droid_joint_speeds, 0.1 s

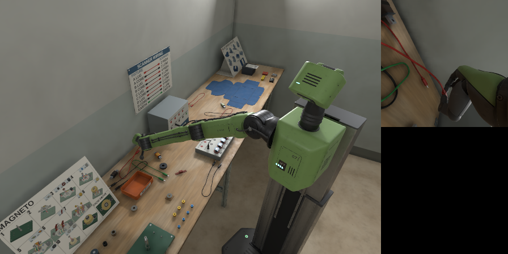R joints 9 59 46 -64 43, 266 -802 83, -55 -31 -77, 35 -93 13, 1, tips 18 34 106, 19 56 108, 7 45 62, -10 44 55. Torso joints 759. Base. Camera 779 229 1059, -52 -60 -61, -75 66 -1

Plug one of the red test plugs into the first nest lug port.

[-0.06, 0.03, 0.05, -0.10, 0.44, 1.00, 0.000, 0.000, 0.000, 0.000, 0.000, 0.000, 0.000, 0.000, 0.000, 0.000, 0.000, 0.000, 0.000, 0.000, 0.000, 0.00]
